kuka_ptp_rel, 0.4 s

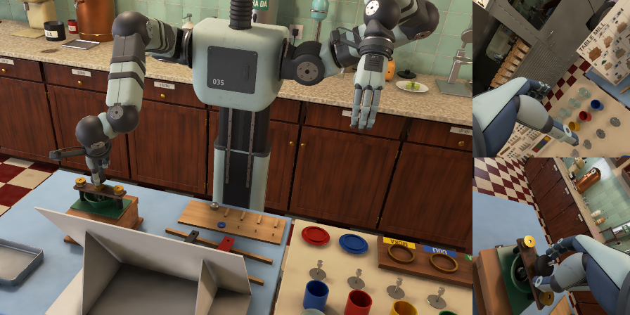R joints 116 -4 13 73 67 -68 105, 467 -250 183, -1 -1 -100, -88 -48 1, 44, tips 13 11 104, 20 67 105, 5 68 105, -8 34 55. L joints 170 61 47 110 79 -17 -47, 438 344 445, 0 0 -100, -100 0 0, 81, tips 13 10 103, 18 -89 104, 3 -89 105, -11 -90 102. Torso joints 813. Base. Camera 1241 282 776, -84 -19 -51, -25 97 6

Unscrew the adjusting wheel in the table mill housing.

R: PTP_REL {A1 -4.03, A2 11.86, A3 7.48, A4 -9.21, A5 4.66, A6 -10.16, A7 27.26}
R: GRIP(44.7)
L: PTP_REL {A1 0.11, A2 0.21, A3 -0.07, A4 0.02, A5 0.08, A6 0.04, A7 -0.16}
